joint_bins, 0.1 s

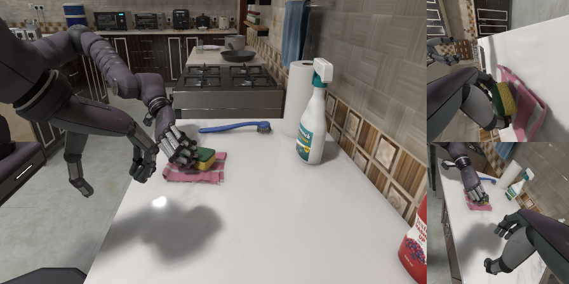R joints 45 14 62 120 -30 28 -8, 550 -149 1061, 0 0 -100, 77 64 0, 60, tips 15 5 139, 21 80 141, 4 79 140, -13 80 136, -27 83 121. L joints 59 57 70 122 -72 14 -75, 655 114 944, 76 -20 -62, 25 97 0, 52, tips 15 -8 140, 21 -74 141, 4 -75 141, -13 -68 136, -27 -70 121. Torso joints 538. Camera 713 -488 1306, -1 88 -47, 100 0 -1

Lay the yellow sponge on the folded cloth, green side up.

128 128 128 128 128 128 128 134 128 128 128 128 128 128 128 128 128 128 128 128 128 128 128 128 128 128 128 127 128 128 83 128 128 128 128 128 128 128 128 128 128 128 128 128 128 128 128
